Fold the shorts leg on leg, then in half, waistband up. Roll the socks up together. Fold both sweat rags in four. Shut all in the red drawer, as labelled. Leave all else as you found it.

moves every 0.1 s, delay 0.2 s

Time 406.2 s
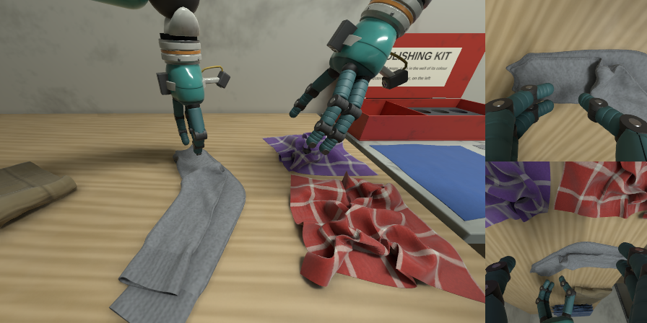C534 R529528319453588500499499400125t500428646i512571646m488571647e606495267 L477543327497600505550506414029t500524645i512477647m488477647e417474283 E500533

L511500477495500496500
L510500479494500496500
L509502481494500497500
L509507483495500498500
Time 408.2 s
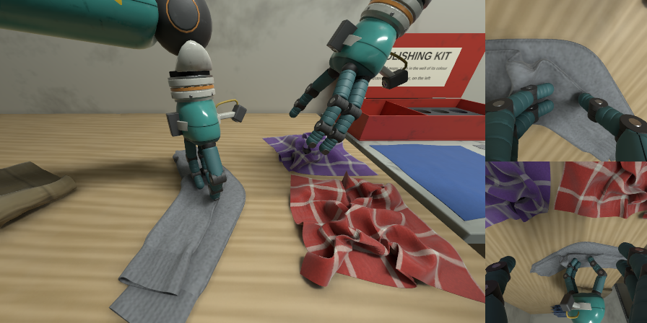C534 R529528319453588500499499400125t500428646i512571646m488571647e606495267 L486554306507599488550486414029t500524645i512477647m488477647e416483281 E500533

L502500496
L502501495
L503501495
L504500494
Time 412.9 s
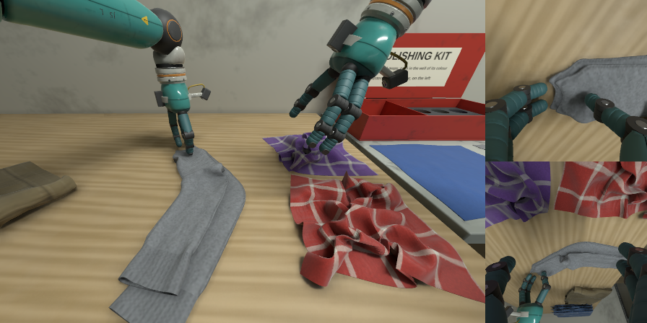C534 R529528319453588500499499400125t500428646i512571646m488571647e606495267 L465554347504600494551493414045t500532645i512469647m488470647e431482285 E500533

L500503500
L499503499
L500503500
L500503500
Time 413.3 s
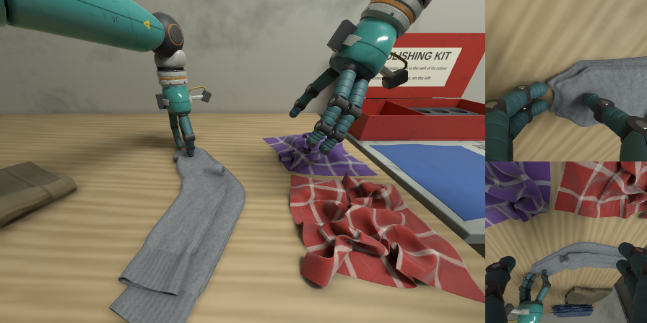C534 R529528319453588500499499400125t500428646i512571646m488571647e606495267 L465556347504600494551493414045t500532645i512469647m488470647e431483285 E500533

L500503500
hold
L500503499
hold
hold
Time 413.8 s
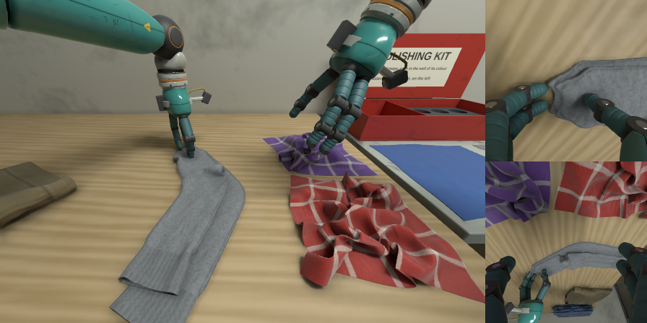C534 R529528319453588500499499400125t500428646i512571646m488571647e606495267 L465557347504600494551493414045t500532645i512470646m488470646e431483285 E500533

hold
Lt500495500i500504500m500504500
hold
Li500504500m500505500
L500502499t500495500i500504500m500504500
Lt500495500i500504500m500504500
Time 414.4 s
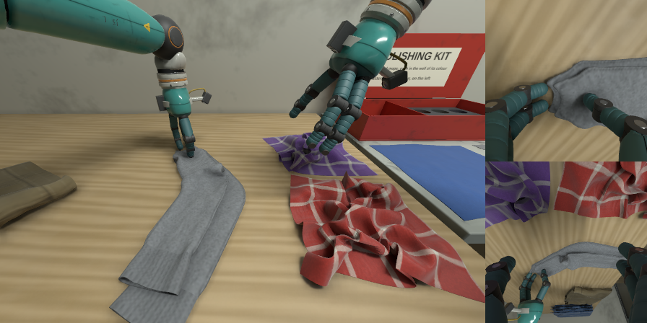C534 R529528319453588500499499400125t500428646i512571646m488571647e606495267 L465557347503600495551494414041t500529645i512471646m488471646e431483285 E500533

Lt500495500i500504500m500504500
Lt500495500i500504500m500504500
Lt500495500i500504500m500504500
Lt500495500i500504500m500504500
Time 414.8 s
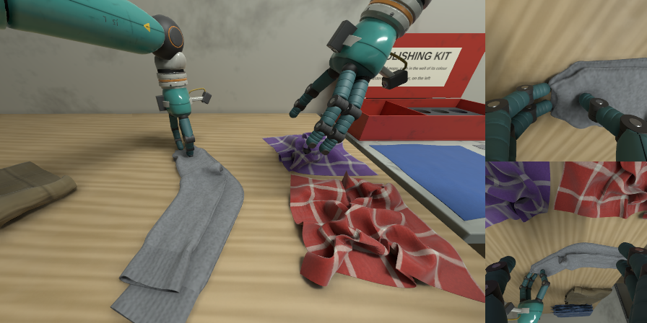C534 R529528319453588500499499400125t500428646i512571646m488571647e606495267 L465557347504600494551493414032t500524645i512473646m488476646e431483285 E500533

Lt500495500i500504500m500504500
L500503500t500495500i500504500m500504500
Lt500495500i500504500m500504500
Lt500495500i500504501m500504501
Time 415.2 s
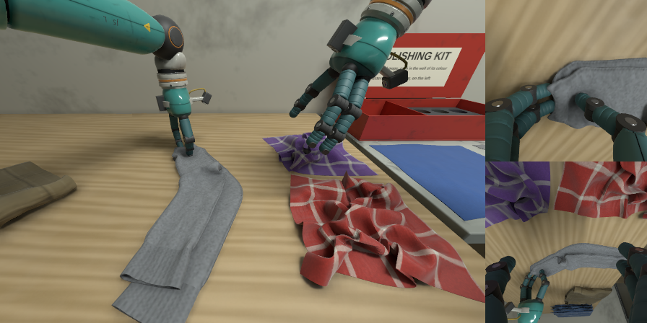C534 R529528319453588500499499400125t500428646i512571646m488571647e606495267 L465557347504600494551493414023t500519646i512477646m488480646e431483285 E500533

Lt500495500i500504501m500504501
Lt500495500i500504500m500505500
L499503500t500495500i500505500m500506500
Lt500494500i500505500m500506500
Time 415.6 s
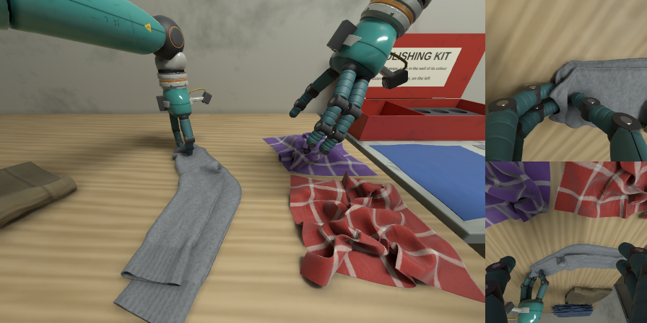C533 R527527321453588500500499400125t500428646i512571646m488571647e605494269 L464556349504600494551493414015t500515646i512482647m488484647e430483287 E500533

Lt500500499i500505500m500506500
Lt500501500i500505500m500506500
Li500505500m500507500
L499502500i500505500m500507499
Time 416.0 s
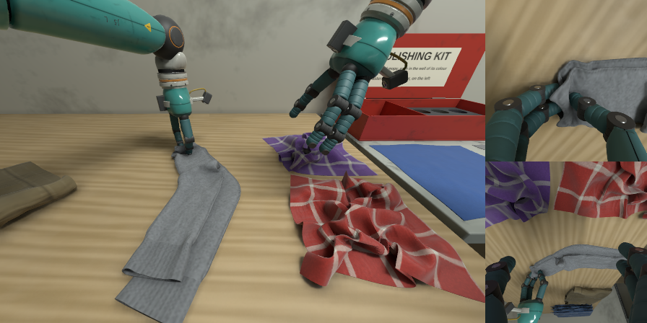C533 R527527321453588500500499400125t500428646i512571646m488571647e605494269 L464556349504600494551493414005t500511646i512487647m488490647e430483287 E500533

Li500506500m500507499
Li500506500
Li500506500
Li500507500
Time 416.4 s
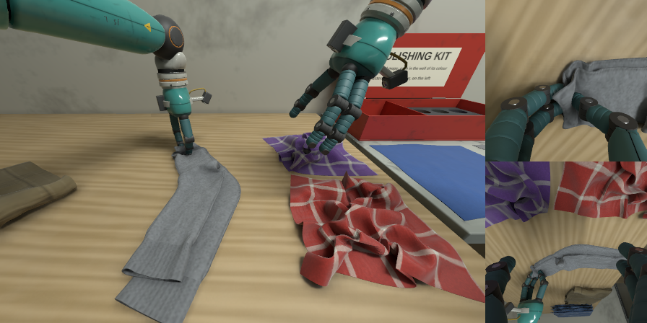C534 R529528319453588500499499400125t500428646i512571646m488571647e606495267 L465557347504600494551493414002t500513646i512492647m488495648e431483285 E500533

L499503499t500489496i500508496m500510495
Lt500479490i500515491m500518491
Lt500472484i500520487m500524486
L499503500i500518489m500523487
